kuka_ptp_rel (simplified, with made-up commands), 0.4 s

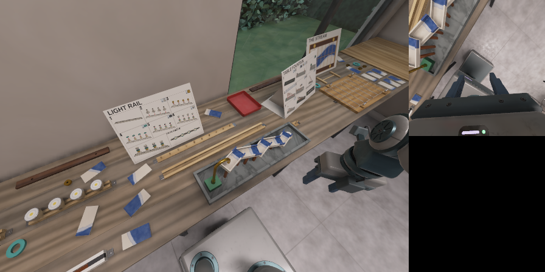R joints -37 -10 -4 127 0 64 -7, 310 165 300, -1 0 -100, 65 -76 -1, 59. Torso joints 516. Base. Head 60 54. Camera -41 213 718, 29 51 -81, 87 -50 0

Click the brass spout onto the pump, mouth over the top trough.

PTP_REL {A1 1.28, A2 0.92, A3 -2.52, A4 -0.85, A5 -0.62, A6 0.15, A7 -6.33}
